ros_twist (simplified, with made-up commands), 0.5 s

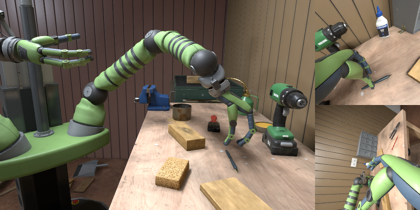R 478 -15 348, 31 94 12, 89 -24 -37, 118, tips 15 -28 141, 23 110 144, 6 110 144. L 767 306 67, 0 -9 -100, -73 -68 6, 26, tips 15 -21 147, 23 -62 144, 6 -62 144. Camera 1052 -286 335, -70 67 -24, 69 72 0

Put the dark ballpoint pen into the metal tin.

right_twist: {linear: {x: 0.000, y: 0.000, z: 0.000}, angular: {x: 0.00, y: 0.00, z: 0.00}}
right_gripper: {position: 0.118}
right_thumb: {thumb_x: 0.000, thumb_y: 0.000, thumb_z: 0.000}
right_index: {index_x: 0.000, index_y: 0.000, index_z: 0.000}
right_middle: {middle_x: 0.000, middle_y: 0.000, middle_z: 0.000}
left_twist: {linear: {x: 0.001, y: 0.001, z: -0.017}, angular: {x: 0.01, y: 0.02, z: -0.02}}
left_gripper: {position: 0.026}
left_thumb: {thumb_x: 0.000, thumb_y: 0.000, thumb_z: 0.000}
left_index: {index_x: 0.000, index_y: 0.000, index_z: 0.000}
left_middle: {middle_x: 0.000, middle_y: 0.000, middle_z: 0.000}
